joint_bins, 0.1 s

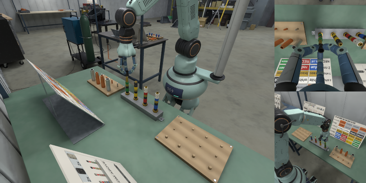R joints 15 7 109 3 55 -77, 402 -103 178, 1 0 -100, 49 87 0, 13, tips 0 -13 146, 14 8 146, -13 7 146. Torso joints 251. Base. Camera 833 404 496, -59 -58 -56, -71 70 2

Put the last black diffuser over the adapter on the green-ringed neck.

128 129 128 128 127 127 0 128 128 128 128 128 128 128 128 128 128 128 128 128
